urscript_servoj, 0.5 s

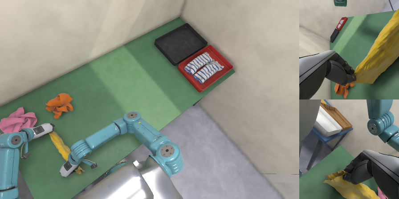R joints 57 6 -75 108 55 -72 0, 300 127 942, 0 0 -100, -1 100 0, 0, tips 14 35 125, 21 49 125, 5 51 125. L joints 59 29 -48 78 79 -72 -61, 553 128 941, 20 0 -98, 0 100 0, 0, tips 15 -33 125, 21 -47 124, 4 -48 125. Torso joints 347. Base. Camera 123 -76 1939, 23 -34 -91, -62 -77 13
servoj([0.9971, 0.1134, -1.3140, 1.8906, 0.9531, -1.2482, 0.0082]) # right
rq_move(255) # right
set_thumb([0.014, 0.035, 0.125]) # right
set_index([0.021, 0.049, 0.125]) # right
set_middle([0.005, 0.051, 0.125]) # right
servoj([1.0241, 0.4999, -0.8461, 1.3634, 1.3798, -1.2637, -1.0724]) # left
rq_move(255) # left
set_thumb([0.015, -0.033, 0.125]) # left
set_index([0.021, -0.047, 0.124]) # left
set_middle([0.004, -0.048, 0.125]) # left
set_torso([0.347])
set_base([0.000, 0.000, 0.0000])

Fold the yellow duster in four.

servoj([0.9322, 0.2259, -1.3405, 1.9262, 0.9291, -1.1768, -0.0529]) # right
rq_move(254) # right
set_thumb([0.016, 0.047, 0.121]) # right
set_index([0.020, 0.044, 0.123]) # right
set_middle([0.004, 0.048, 0.124]) # right
servoj([0.9894, 0.4187, -0.8821, 1.2943, 1.3223, -1.1905, -1.0866]) # left
set_thumb([0.016, -0.046, 0.122]) # left
set_index([0.020, -0.041, 0.122]) # left
set_middle([0.004, -0.046, 0.124]) # left
